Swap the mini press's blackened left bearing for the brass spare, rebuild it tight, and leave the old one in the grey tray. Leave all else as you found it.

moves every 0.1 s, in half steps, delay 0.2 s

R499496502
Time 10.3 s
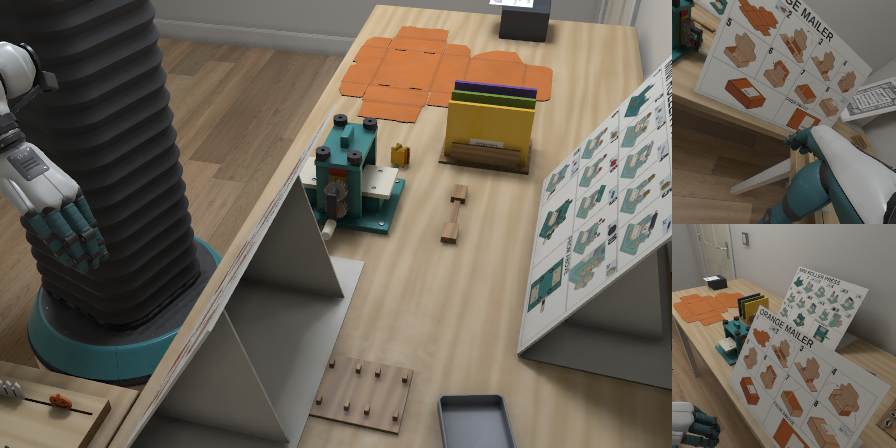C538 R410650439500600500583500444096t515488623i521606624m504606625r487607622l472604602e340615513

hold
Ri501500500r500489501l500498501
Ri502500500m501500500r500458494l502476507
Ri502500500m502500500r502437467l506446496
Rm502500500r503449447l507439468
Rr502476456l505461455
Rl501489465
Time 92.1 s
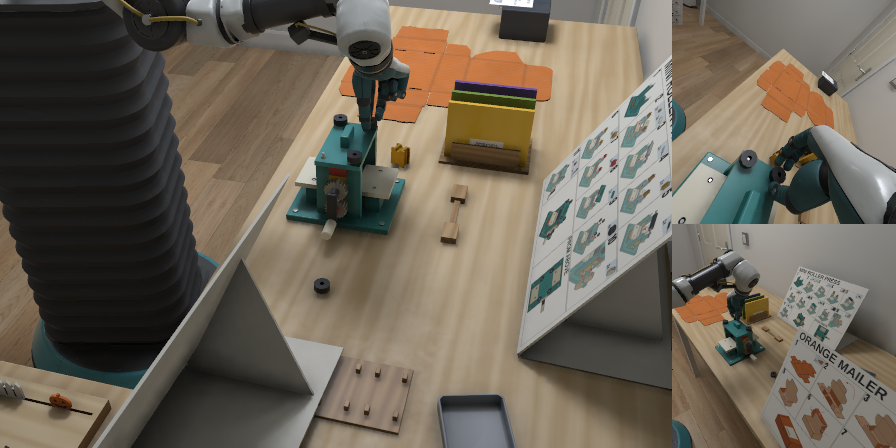C538 R514646509499600500532500595026t516526625i523566625m506568626r490542558l478541552e436603513

Rl500499502
R495496503r500500502l500500502
Rr500500502
hold
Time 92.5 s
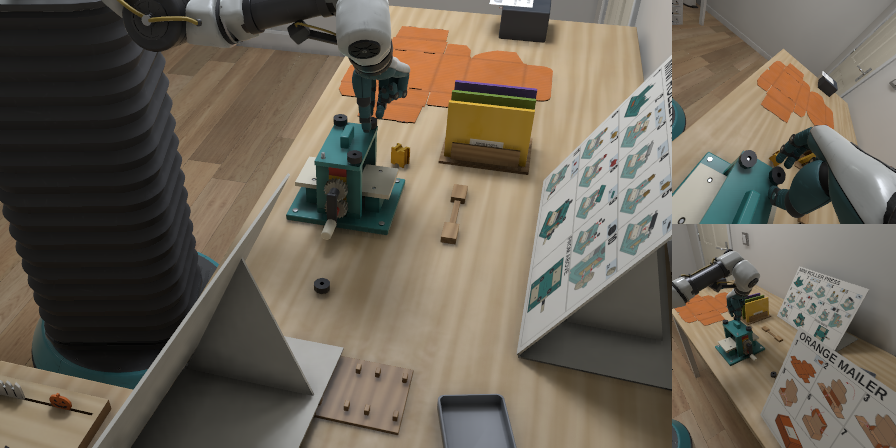C538 R514645509500600500532500595031t515524625i524569625m506570626r490541564l478540556e436603513

Rl500500501
Rl500500501
R499496502500510500500
R499496502500542500500
R498496501498574499500l501499501
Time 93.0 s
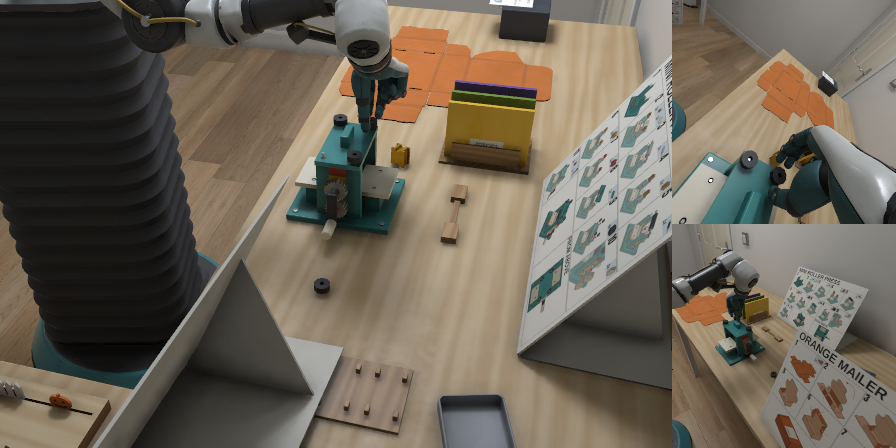C538 R514645510500600500533500595031t515524625i524569625m506570626r490541566l478540559e435604513

R495496503498592499500
R495496503501602498500
R498498506501606498500
R501498504500608500500
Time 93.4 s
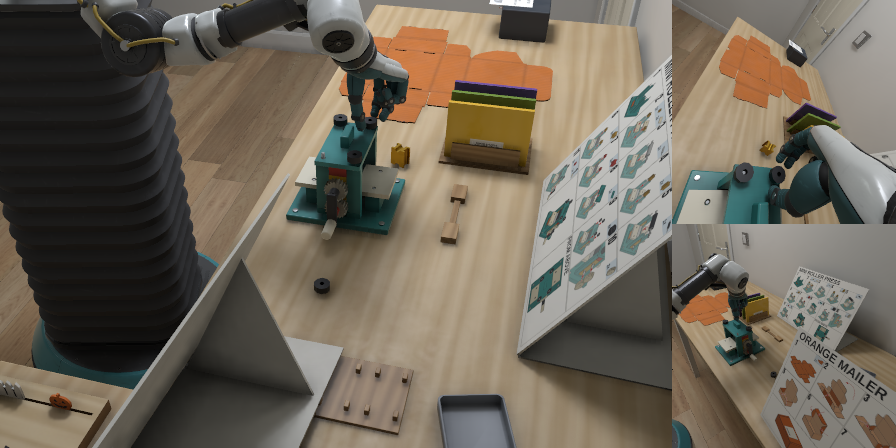C538 R513645509499600500578501562031t515524625i524569625m506570626r490541566l479539560e420618513

R501498504500612500500
R499498502498612499500
R497498503498612501500
R499496504498612501500
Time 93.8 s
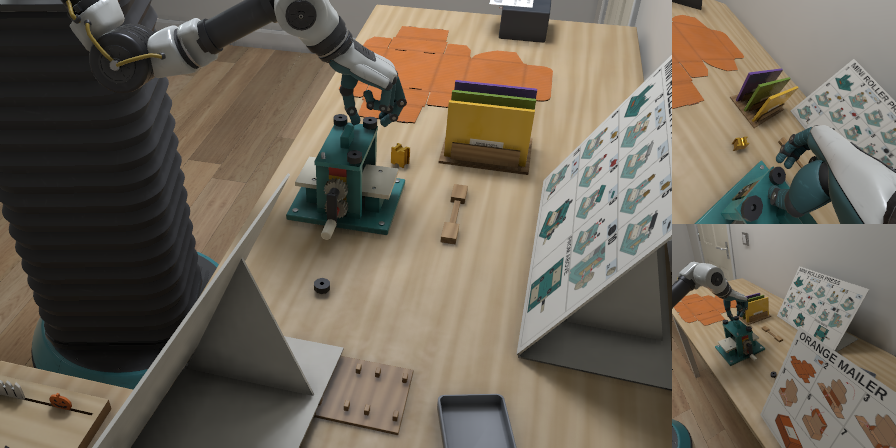C538 R513645509500600501599500486031t515524625i524569625m506570626r490540566l479539560e417625529

R499496504498612501500
R499498504498612501500t500502500i500499500m500498500
R499498502499612502500t500506500i500495500m500494500
R499496502499612502500
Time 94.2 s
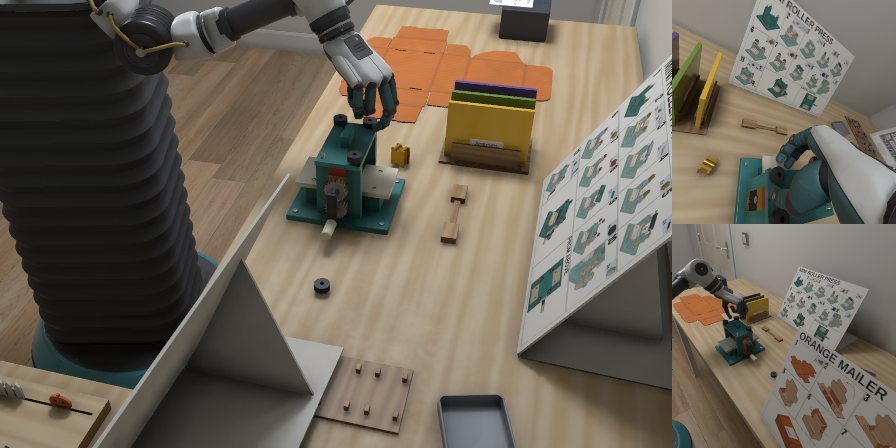C538 R513645509501600501556500417031t515524625i524569625m506570626r490540566l479539560e425621544

R499494504499602504500t500506500i500495500m500494500
R497494503499586504500t500505500i500495500m500494500
R498494501499576502500t500500499i500495500m500494499
R498496501499558502500i500497500m500499499
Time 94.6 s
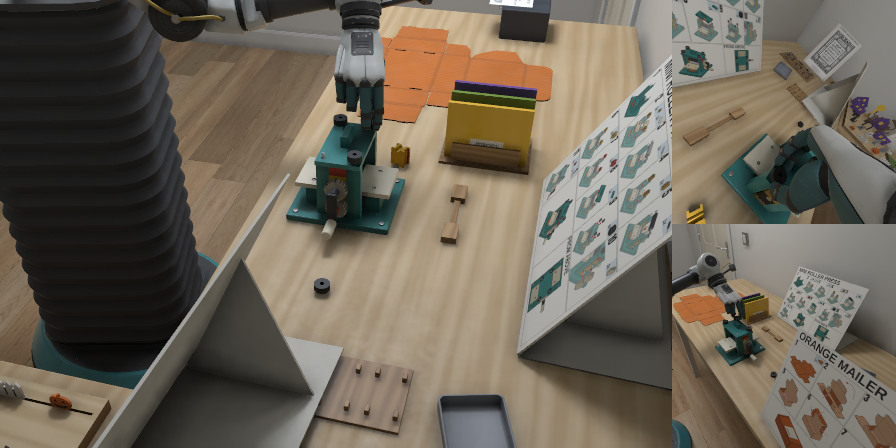C538 R514646510501600500481501402019t515529625i524564625m506563626r490540566l479539560e440605546

R495500503500530500500t501510497i499498499m500495497l500500499
R494502505500494500500t502517495i499496498m499492496r500500497l500500497
R494502505500458500500t502520494i499493497m499490495l501500497
R494500505500436500500t501519494m499489495r500500497
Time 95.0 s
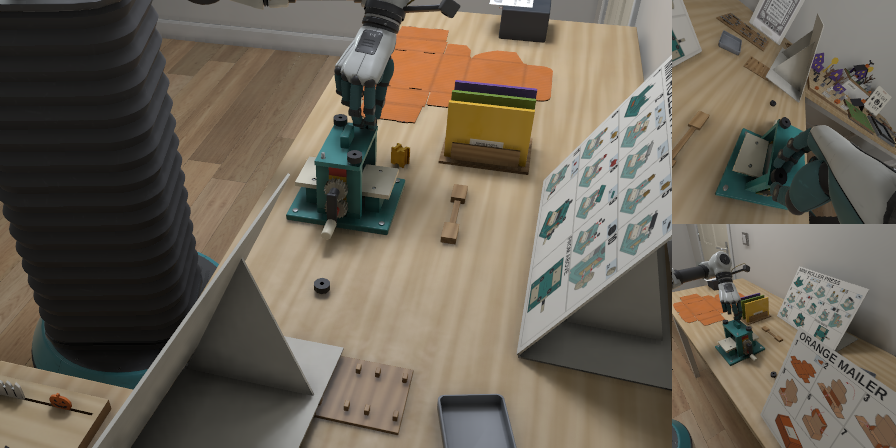C538 R514646509500600500450500413016t515530624i523560625m507562626r490540566l479539559e446597546

R495498503500424500500r500500497l501501497
R495500503500408500500i499492497
R495500503500396500500t498518494r500500497
R496500501500388500500m500490496r500500497l500500498
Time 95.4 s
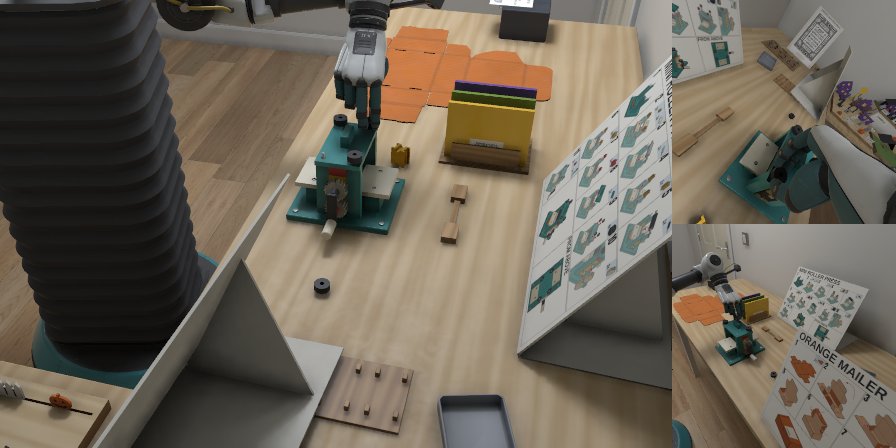C538 R514646510500600500496500400014t517532624i524560625m506562625r490540561l479539555e434613546

R496500501500386500500
R496500501498386499500
R496500501498384499500t498518494i498493498r500501498l500501498
R496500501498384499500
